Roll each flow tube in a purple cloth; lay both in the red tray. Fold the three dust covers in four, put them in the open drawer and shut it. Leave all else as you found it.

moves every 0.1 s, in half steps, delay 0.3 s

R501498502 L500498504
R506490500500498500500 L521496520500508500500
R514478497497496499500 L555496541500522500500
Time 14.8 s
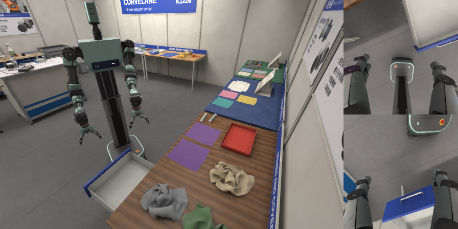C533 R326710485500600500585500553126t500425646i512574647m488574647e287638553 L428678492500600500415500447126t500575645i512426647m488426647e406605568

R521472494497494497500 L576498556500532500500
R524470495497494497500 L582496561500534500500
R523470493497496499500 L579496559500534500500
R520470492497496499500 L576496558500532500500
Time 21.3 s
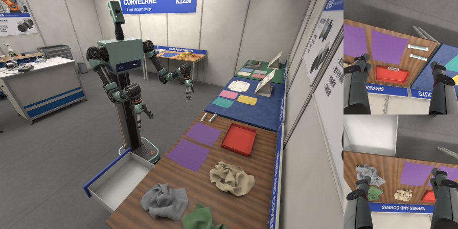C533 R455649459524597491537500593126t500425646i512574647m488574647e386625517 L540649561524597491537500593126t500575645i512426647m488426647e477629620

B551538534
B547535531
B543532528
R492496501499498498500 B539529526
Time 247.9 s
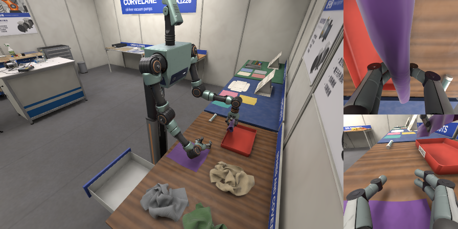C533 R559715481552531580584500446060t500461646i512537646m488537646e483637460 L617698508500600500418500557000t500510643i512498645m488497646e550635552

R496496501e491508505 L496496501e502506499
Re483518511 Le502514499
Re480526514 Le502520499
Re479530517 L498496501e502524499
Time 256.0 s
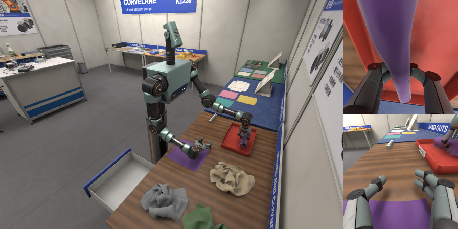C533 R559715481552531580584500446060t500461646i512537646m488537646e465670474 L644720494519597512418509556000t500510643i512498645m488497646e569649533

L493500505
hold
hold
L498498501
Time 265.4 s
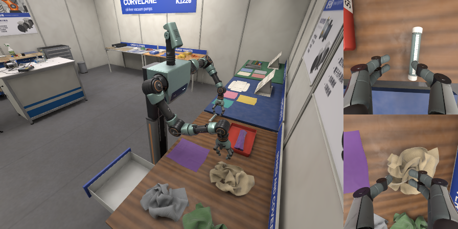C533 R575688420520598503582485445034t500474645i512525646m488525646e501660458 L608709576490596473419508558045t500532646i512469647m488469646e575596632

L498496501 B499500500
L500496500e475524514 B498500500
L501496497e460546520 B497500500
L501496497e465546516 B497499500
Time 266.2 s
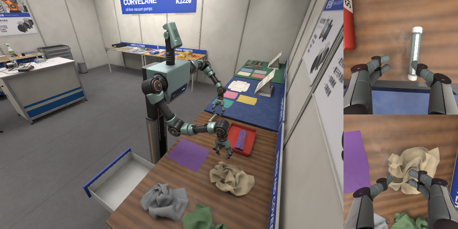C533 R574688421520598503582485445034t500474645i512525646m488525646e500660459 L608709576490596473419508558045t500532646i512469647m488469646e569603636

L509498495e481538496 B493499500
L508496493e483538494 B493499500
L508496493e486536492 B493499500
L512498493e486536491 B492499501
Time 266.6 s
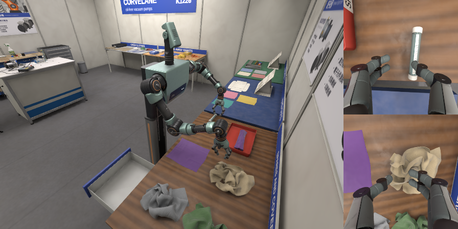C533 R572688422520598503583485445034t500474645i512525646m488525646e498660460 L608709576490596473419508558045t500532646i512469647m488469646e563611637

L514498492 B492499501
L512498493 B492499500
L512498493 B491499500
L513496490 B491499500
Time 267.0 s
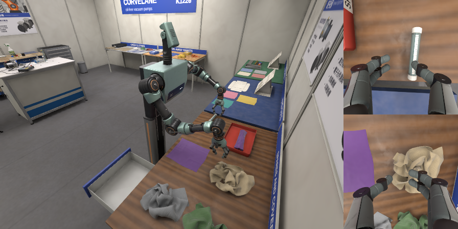C533 R569688423520598503583485446034t500474645i512525646m488525646e495660461 L608709576490596473419508558045t500532646i512469647m488469646e557619637

L513496490 B491499500
L513498490 B491499500
L516498492 B490499500
L515496490 B490499500
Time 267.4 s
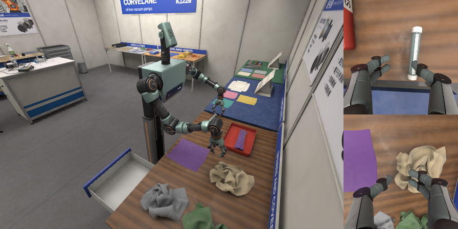C533 R565688425520598503583485446034t500474645i512525646m488525646e492660463 L608709576490596473419508558045t500532646i512469647m488469646e553626636

L513498490 B491499500
L513498490 B491499501
L514498492 B491499501
L514496492 B491499500
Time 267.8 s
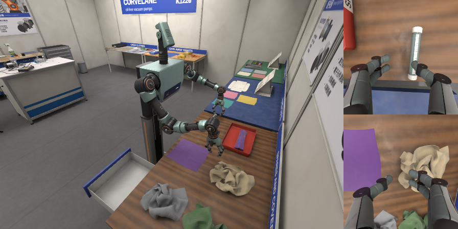C533 R562688427520598503583485446034t500474645i512525646m488525646e488660465 L608709576490596473419508558045t500532646i512469647m488469646e549632634

L512496491 B491499500
L512498491 B491499500
L512498491 B492499500
L512498493 B493499500
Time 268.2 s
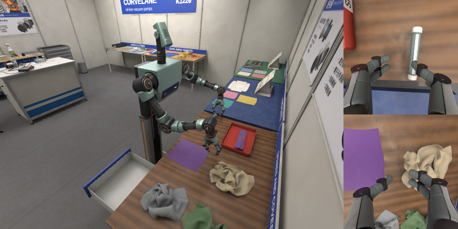C533 R558688429520598503583485446034t500474645i512525646m488525646e484660467 L608709576490596473419508558045t500532646i512469647m488469646e546637631

L510498494 B493499500
L510496494 B494500500
L509496495 B494500500
L507498495 B495499500
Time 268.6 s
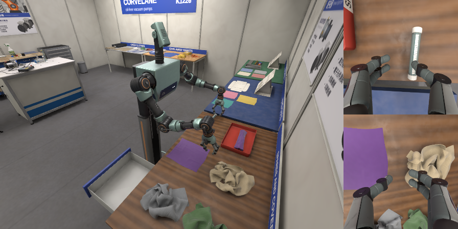C533 R555688431520598503583485446034t500474645i512525646m488525646e481660468 L608709576490596473419508558045t500532646i512469647m488469646e544640629

L505498496 B495499500
L504496494 B496500500
L504498494 B496500500
L503498497
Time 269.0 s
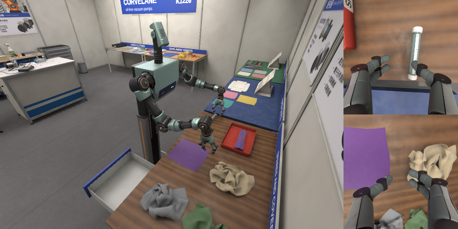C533 R553688432520598503583485446034t500474645i512525646m488525646e479660470 L608709576490596473419508558045t500532646i512469647m488469646e543642627

B498499501
L499498498
L499498498
hold
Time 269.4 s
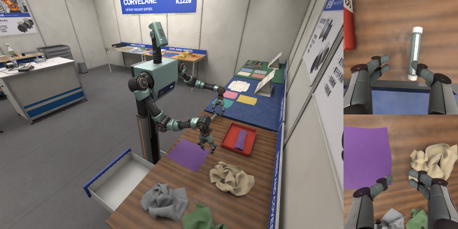C533 R551688433520598503583485446034t500474645i512525646m488525646e477660470 L608709576490596473419508558045t500532646i512469647m488469646e542643626

hold
L494504511
L490510523498500501500
L487512528
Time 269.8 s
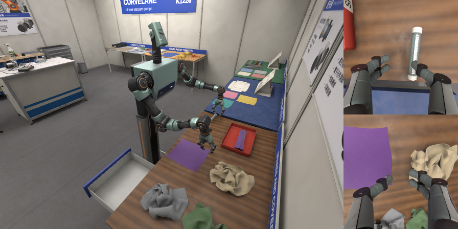C533 R551688433520598503583485446034t500474645i512525646m488525646e477660470 L608709576491596473419508558045t500532646i512469647m488469646e542644626

L487512528497500499500
L487510528497500499500
L489510526496500501500
L489512526
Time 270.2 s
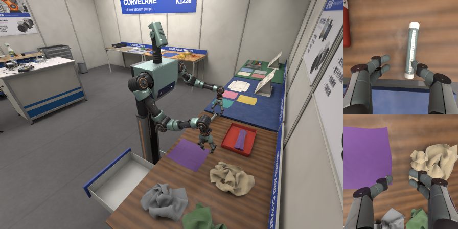C533 R551688433520598503583485446034t500474645i512525646m488525646e477660470 L607711580490595472419508558045t500532646i512469647m488469646e541642629

L490512525498498501500
L492512514
L494512500
L493512494
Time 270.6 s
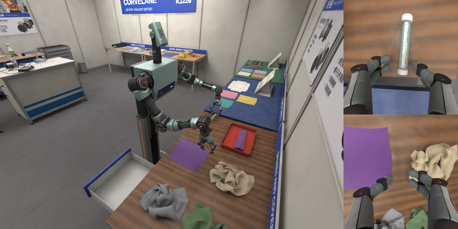C533 R551688433520598503583485446034t500474645i512525646m488525646e477660470 L605714586490595470419509557045t500532646i512469647m488469646e539638633

L496512495
L496514495
L495512493
L496512495
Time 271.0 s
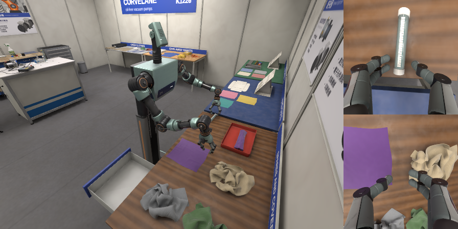C533 R551688433520598503583485446034t500474645i512525646m488525646e477660470 L604718587490595469418510557045t500532646i512469647m488469646e538639633

L496510495
L497504497
L497500499
hold
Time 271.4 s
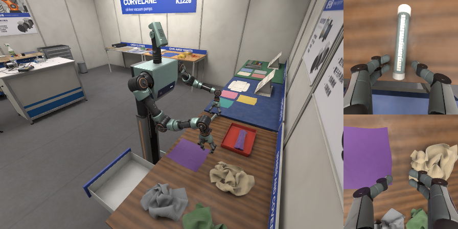C533 R551688433520598503583485446034t500474645i512525646m488525646e477660470 L603721586490595469418509557045t500532646i512469647m488469646e538642631

hold
Lt500496500i500505500m500504500
Lt500495500i500506500
Lt500495500i500506500m500504500
Lt500495500i500506500m500504500
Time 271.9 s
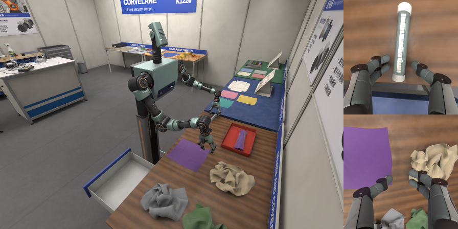C533 R551688433520598503583485446034t500474645i512525646m488525646e477660470 L603722586490595469418509557045t500532646i512469647m488469646e538643630

Lt500495500i500506500m500504500
Lt500495500i500506500m500504500
Lt500495500i500506499m500504500
Lt500498500i500501499m500504500
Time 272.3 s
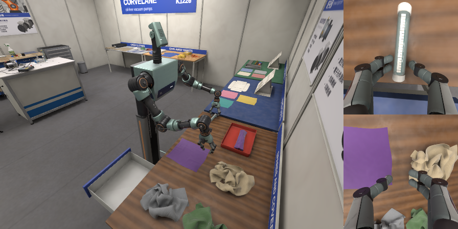C533 R551688433520598503583485446034t500474645i512525646m488525646e477660470 L603722586490595469418509557033t500525645i512477647m488474646e538643630

Lt500501500m500504501
Lt500499499i500501499m500499500
Lt500492498i500506499m500503499
Lt500486495i500510497m500507497
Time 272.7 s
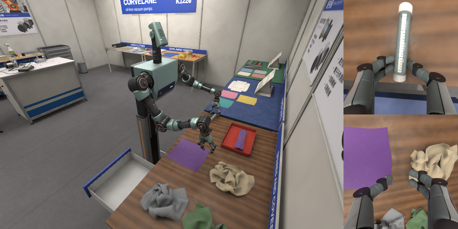C533 R551688433520598503583485446034t500474645i512525646m488525646e477660470 L603722586490595469418509557026t500522646i512479647m488478646e538643630

Lt500483494i500514496m500512496
Lm500512496
hold
hold
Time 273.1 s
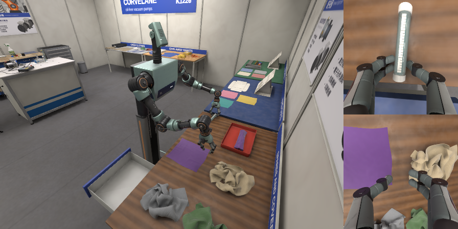C533 R551688433520598503583485446034t500474645i512525646m488525646e477660470 L603722586490595469418509557024t500520645i512480647m488478646e538643630

L497492499
L497488499
L497486499
L498486501
L498484501
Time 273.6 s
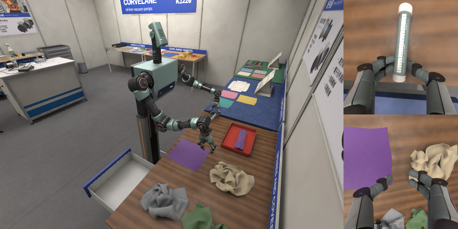C533 R551688433520598503583485446034t500474645i512525646m488525646e477660470 L603721586490595469418509557023t500520645i512480647m488479646e538643630

L497482499
L497476499
L498468501
L498462501
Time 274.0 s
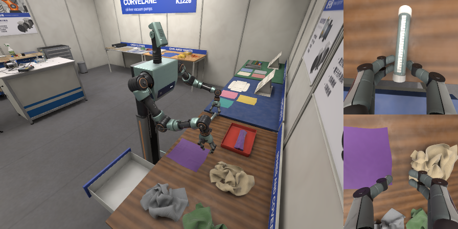C533 R551688433520598503583485446034t500474645i512525646m488525646e477660470 L603719586490595469418509557023t500520645i512480647m488479646e538641632

L496466500
L497478499
hold
L497496499
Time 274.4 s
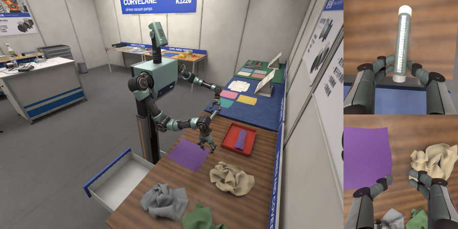C533 R551688433520598503583485446034t500474645i512525646m488525646e477660470 L603712586490595469418510557023t500520645i512480647m488479646e539636635

hold
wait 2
B497499500
B490497500
B480493500
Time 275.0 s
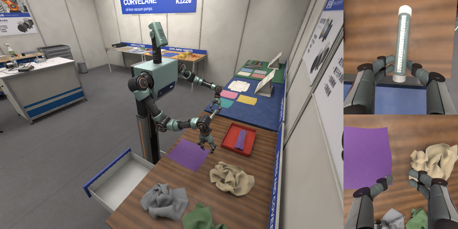C533 R551688433520598503583485446034t500474645i512525646m488525646e477660470 L603711586490595469418509557023t500520645i512480647m488479646e540635636

B469489500
B460487499
B452484499
B446482499
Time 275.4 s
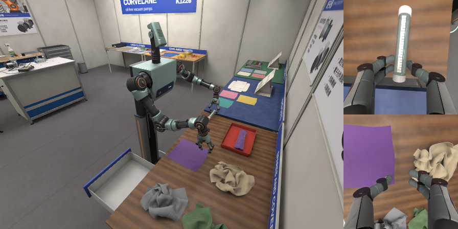C533 R546688434519598504583486446034t500474645i512525646m488525646e473660472 L598712587489595469418509557023t500520645i512480647m488479646e535634638

B442481499
B439480499
Li500515495 B438479499
B440479499
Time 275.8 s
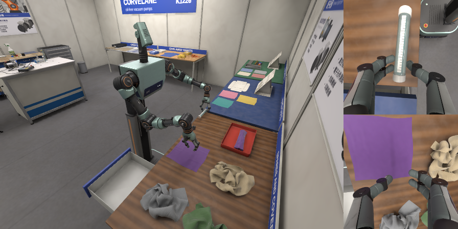C533 R522688440520598503583485446034t500474645i512525646m488525646e452660477 L575711592490595469418509557022t500520645i512480647m488480646e515634643

B442480499
B446482500
B453484500
B461487499
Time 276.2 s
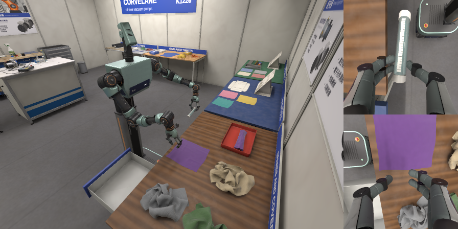C533 R494688447520598503582485445034t500474645i512525646m488525646e424660484 L547711599490595469418510557022t500520645i512481647m488480646e487634649

B470490499
B481494500
B490497500
hold
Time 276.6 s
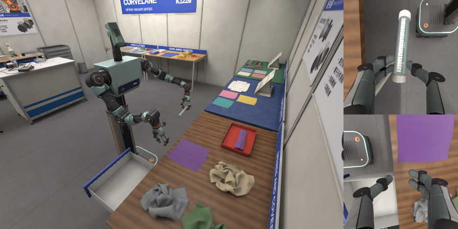C533 R473687452520598503582485445034t500474645i512525646m488525646e402660489 L527711604490595469419510557022t500520645i512481647m488480646e466635655

hold
hold
hold
hold
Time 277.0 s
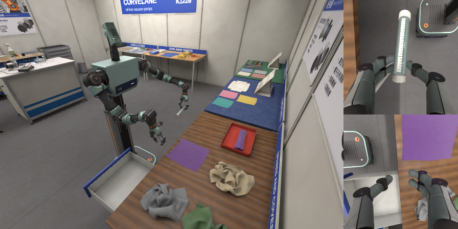C533 R470688453520598503582485445034t500474645i512525646m488525646e397660491 L523711605490595469419510557022t500520645i512481647m488480646e460635656

Lm500509498
hold
hold
hold
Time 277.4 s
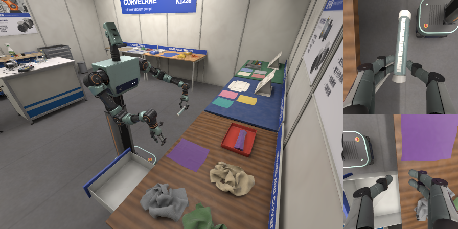C533 R470688453520598503582485445034t500474645i512525646m488525646e397660491 L523711605490595469419510557022t500520645i512481647m488480646e460634657

R501500497 L499488460
R504500499 L498480419499498498500
R505500496499500503500 L500476401499498496500
R507500495 L501476403499498498500
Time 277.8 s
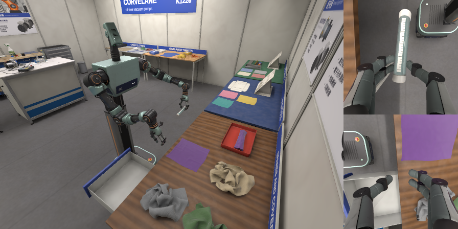C533 R470688453520598503582485445034t500474645i512525646m488525646e397660491 L524711604489595470419509557022t500520645i512481647m488480646e460635656

R507500497 L501476403497498499500
R506500498 L500478406497498497500
R506500498500500500500 L499478404499498496500
R506498498 L499478404499496498500
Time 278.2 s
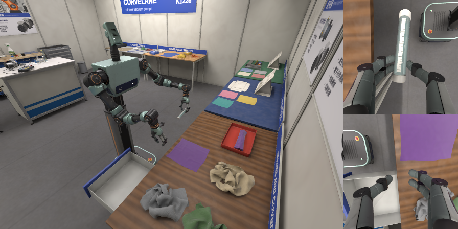C533 R472688452518598503583486445034t500474645i512525646m488525646e398659490 L524706583491595469418511556022t500520645i512481647m488480646e461646645

R507500497499500503500 L501476403497496499500
R507500495 L500478408
R506500498 L500478408499498496500
R506500498 L499478408499498496500
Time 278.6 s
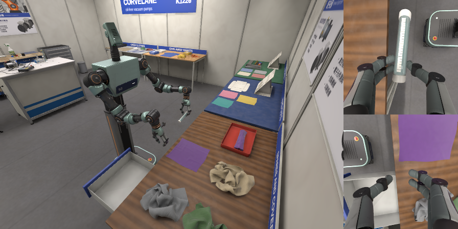C533 R474688451518598503583486445034t500474645i512525646m488525646e400658490 L525702562493594467417513554022t500520645i512481647m488480646e462656626

R506500498498500501500 L494484414
R506500498 L492492424499498498500
R506500498 L492496430497498497500
R506498498501500502500 L492494435
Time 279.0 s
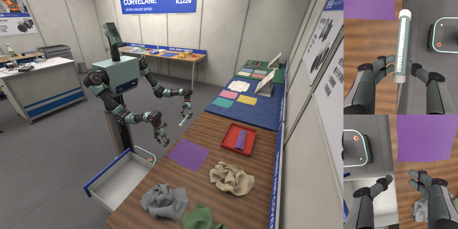C533 R476689451517599502583487445034t500474645i512525646m488525646e402657489 L525698542495594466416515553022t500520645i512481647m488480646e462661605

R508498499 L491494433499500496500
R508500499498502501500 L490494431499498496500
R506500498498502501500 L490496431
R506500498 L491496433497498497500
